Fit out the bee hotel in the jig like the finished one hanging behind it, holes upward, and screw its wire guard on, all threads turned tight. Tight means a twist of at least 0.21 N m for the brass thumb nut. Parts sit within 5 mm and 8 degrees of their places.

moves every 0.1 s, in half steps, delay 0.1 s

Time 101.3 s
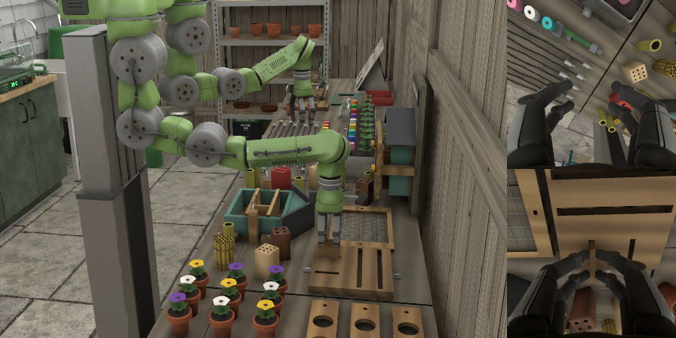C520 R544673580501600500483500402005t519492647i518513647m482512647r482490647e467609587 L537639744500600500531500405056t518536647i518464646m482464646r482536646e473596705

Rt500514494i500481492m500481491r500515492
R498496498t500513494i500482492m500482492
R498484498
R496468499
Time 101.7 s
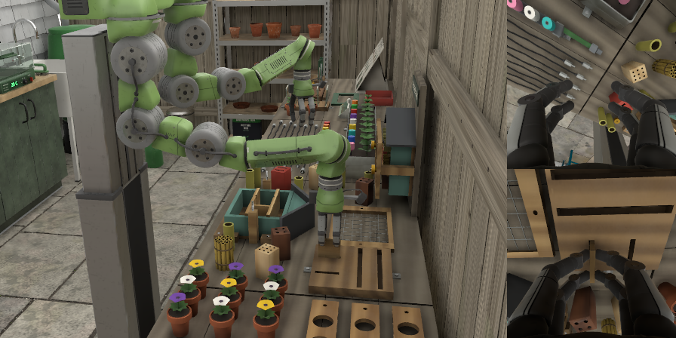C520 R544673580501600500483500402003t519493647i518511646m482510646r482491646e466609587 L537639744500600500531500405056t518536647i518464646m482464646r482536646e473596705

R493444504502500500500
R488424513504500499500
R474422534505500497500
R460432555507500496500
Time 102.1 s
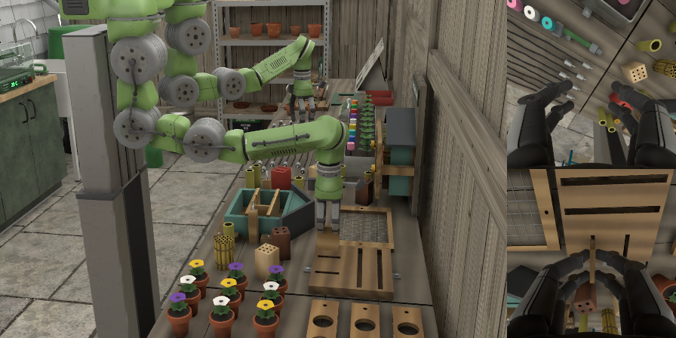C520 R542658583503600503483503402003t519493647i518511646m482510646r482491646e463604588 L537639744500600500531500405056t518536647i518464646m482464646r482536646e473596705

R449452573509500496500
R443472583512500498500
R440488586514500497500
R440496586513500495500
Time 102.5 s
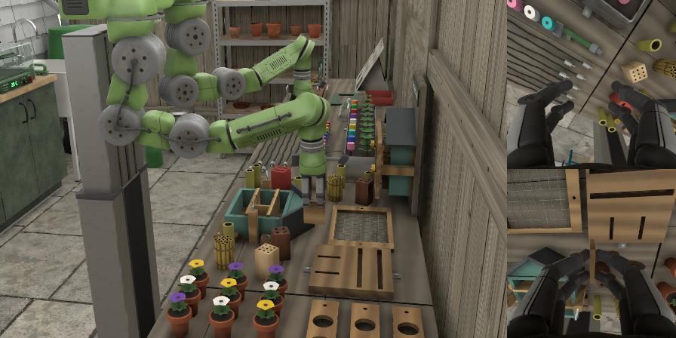C520 R532651598506599509483510402003t519493647i518511646m482510646r482491646e451605592 L537639744500600500531500405056t518536647i518464646m482464646r482536646e473596705

R440502586513500495500
R440502587515500495500
R440502587515498495500
R438500586513498495500
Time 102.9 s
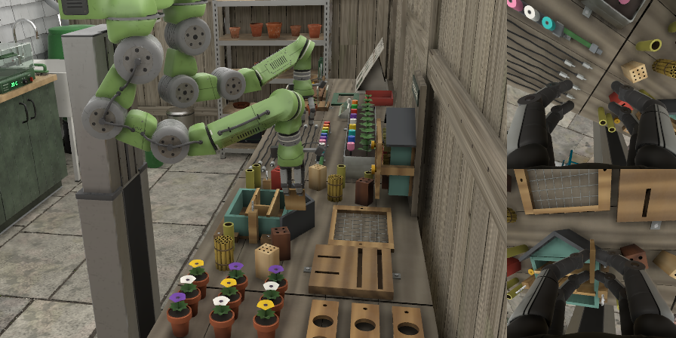C520 R520651617510598518483520403003t519493647i518511646m482510646r482491646e439610593 L537639744500600500531500405056t518536647i518464646m482464646r482536646e473596705

R440500586511500496500
R440502586512500498500
R445500580512500498500
R449500573510500498500
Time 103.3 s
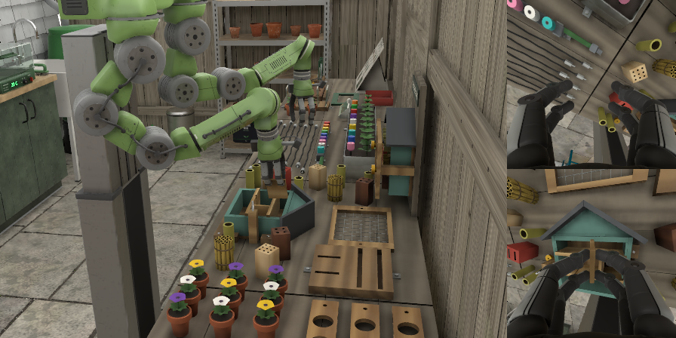C520 R506651638514595526484528405003t519493647i518511646m482510646r482491646e430614591 L537639744500600500531500405056t518536647i518464646m482464646r482536646e473596705

R462500553506500499500
R476500531
R487498515
hold
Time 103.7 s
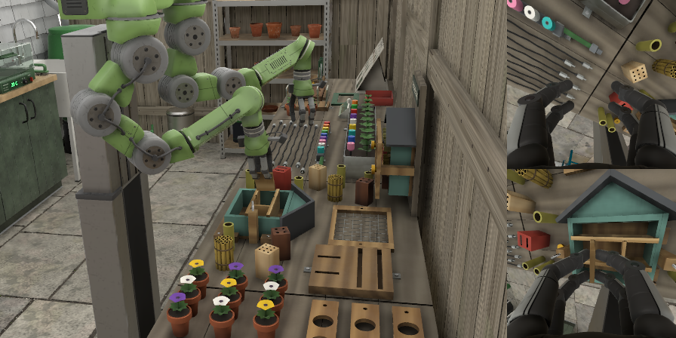C520 R501651646514595528484531406003t519493647i518511646m482510646r482491646e429615591 L537639744500600500531500405056t518536647i518464646m482464646r482536646e473596705

R498500498
R498500498502500500500
hold
hold
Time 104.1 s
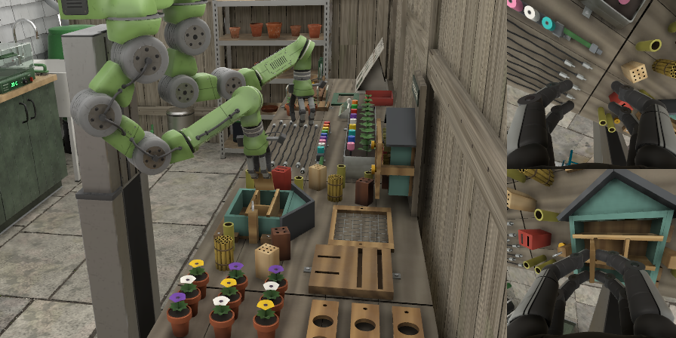C520 R501651647514595529484531406003t519493647i518511646m482510646r482491646e428615591 L537639744500600500531500405056t518536647i518464646m482464646r482536646e473596705

R500508498498494500500
R500516500498492500500
R498518500498494500500
R498516498
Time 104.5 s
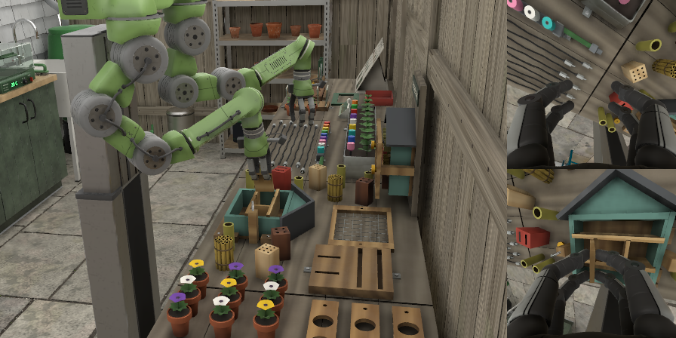C520 R501654647513595528488530405003t519493647i518511646m482510646r482491646e429616591 L537639744500600500531500405056t518536647i518464646m482464646r482536646e473596705

R498510498
R496506499
hold
R496502499501500504500
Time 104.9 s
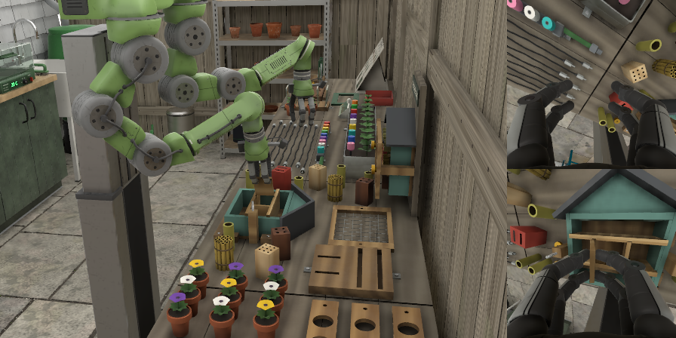C520 R501656647513595528488530405003t519493647i518511646m482510646r482491646e429616591 L537639744500600500531500405056t518536647i518464646m482464646r482536646e473596705

R502502498502500510500
R505504495503500514500
R503502495502500510500
R501500496
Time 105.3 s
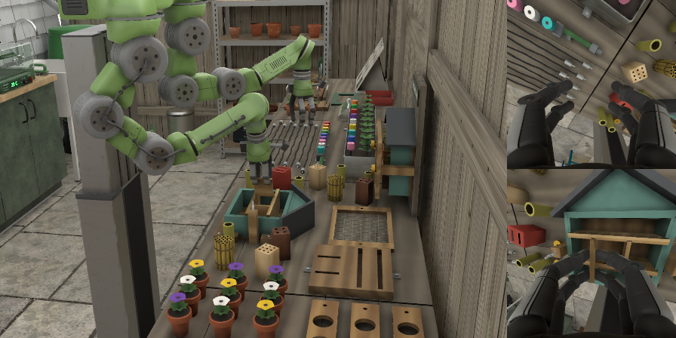C520 R502657646506595530486530406003t519493647i518511646m482510646r482491646e432615592 L537639744500600500531500405056t518536647i518464646m482464646r482536646e473596705

R499500496498500500500
R497498496496500501500
R499498504488500502500
R500498510480500504500
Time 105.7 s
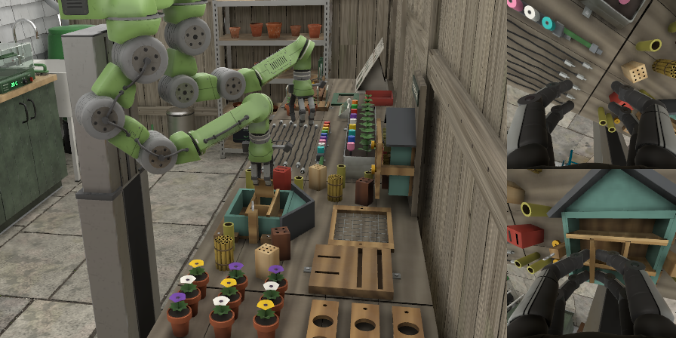C520 R502657646505596527486528405003t519493647i518511646m482510646r482491646e434615594 L537639744500600500531500405056t518536647i518464646m482464646r482536646e473596705

R501500516475500505500
R502502518473500505500m500484493r500515493
R502504518472500504500
R499504516476500503500
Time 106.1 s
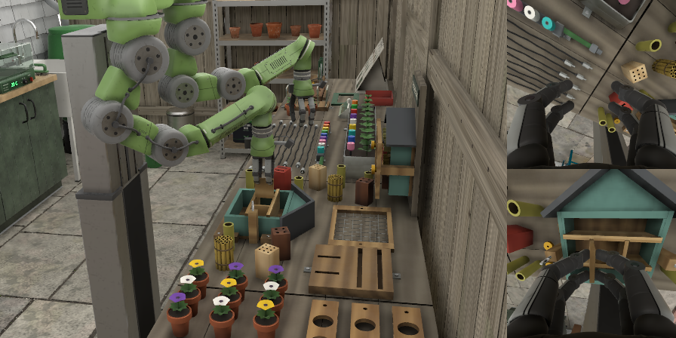C520 R503657649501600509485509401003t519493647i518511646m482510646r482491646e442611600 L537639744500600500531500405056t518536647i518464646m482464646r482536646e473596705

R498502511486502501500
hold
R498498498500500500500
hold
